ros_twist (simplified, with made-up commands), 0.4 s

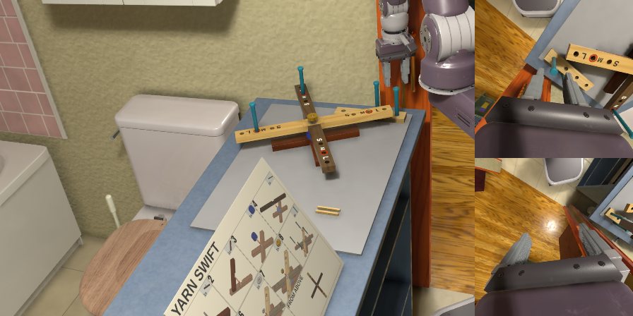R 319 -146 311, 0 0 -100, 0 100 0, 94. L 409 136 140, 0 0 -100, 19 98 0, 39. Base. Camera -1062 898 1078, 81 -15 -57, -29 -94 -16

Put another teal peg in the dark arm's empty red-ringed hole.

right_twist: {linear: {x: 0.000, y: 0.000, z: 0.000}, angular: {x: 0.00, y: 0.00, z: 0.00}}
right_gripper: {position: 0.094}
left_twist: {linear: {x: -0.001, y: 0.001, z: -0.019}, angular: {x: 0.00, y: 0.00, z: 0.00}}
left_gripper: {position: 0.039}
cmd_vel: {linear: {x: 0.000, y: 0.000}, angular: {z: 0.000}}
